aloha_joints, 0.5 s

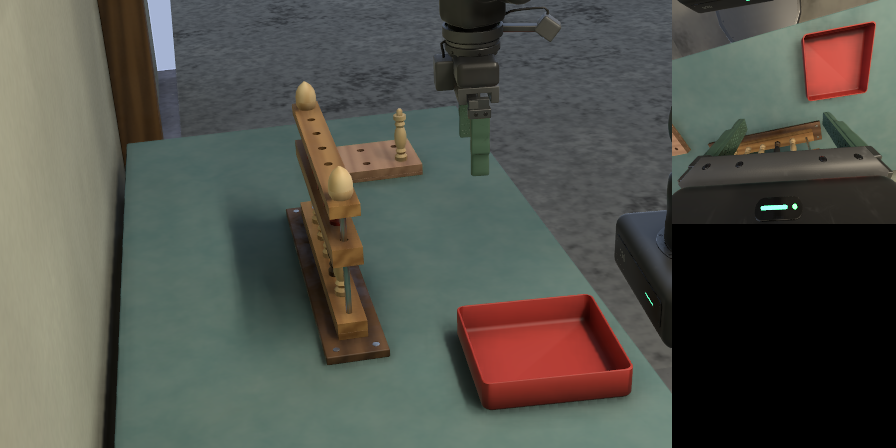R joints -27 13 96 0 71 30, 421 113 221, 0 0 -100, 4 100 0, 110. Torso joints 396. Base. Camera 620 1335 736, -2 -90 -44, -100 5 -6
[-0.476, 0.222, 1.672, 0.000, 1.248, 0.520, 1.00, 0.396, 0.000, 0.000, 0.000]

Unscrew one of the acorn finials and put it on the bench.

[-0.488, 0.259, 1.486, -0.001, 1.398, 1.341, 0.64, 0.396, 0.000, 0.000, 0.000]
